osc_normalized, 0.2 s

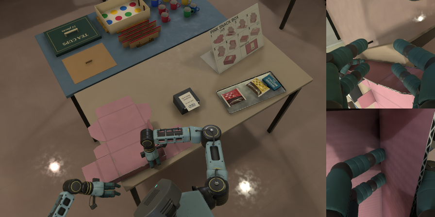R 403 -96 783, -23 1 -97, -97 4 23, 0, tips 18 0 128, 19 13 129, -19 13 130, -19 1 127. L 337 142 847, -25 -69 -68, 34 59 -73, 30, tips 19 23 131, 19 -23 131, -19 -23 131, -19 23 131. Base. Camera -121 79 2224, 47 -22 -85, -46 -89 -2

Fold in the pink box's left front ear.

[0.000, 0.000, 0.000, 0.000, 0.000, 0.000, 1.00, 0.000, 0.000, 0.000, 0.000, 0.000, 0.000, 0.000, 0.000, 0.000, 0.000, 0.000, 0.000, 0.094, 0.036, -0.118, -0.083, 0.090, 0.297, 0.46, 0.000, 0.000, 0.000, 0.000, 0.000, 0.000, 0.000, 0.000, 0.000, 0.000, 0.000, 0.000, 0.000, 0.000, 0.000]
